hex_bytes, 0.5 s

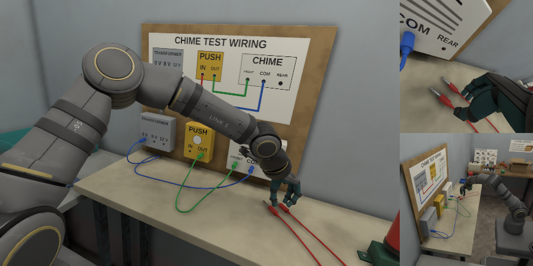R 245 330 447, 0 100 0, 95 0 31, 25, tips 13 20 104, 18 58 105, 3 58 105. Base. Camera 1243, 3 33 94, 100 -9 0

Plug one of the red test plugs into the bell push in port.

85E80795C8027917E0AF2800800800800800800800800800800800800
